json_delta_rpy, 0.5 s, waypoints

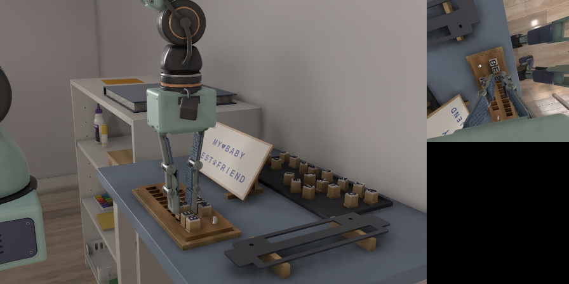R 319 -60 53, 0 0 -100, -100 0 0, 17. Base. Camera 59 -674 333, 44 86 -26, 89 -46 0

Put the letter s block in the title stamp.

{"arm": {"position": {"x": 0.9, "y": 1.8, "z": -6.0}, "grip": 0.07}, "base": {"forward": 0.0, "left": -0.2, "turn_left": 0.0}}
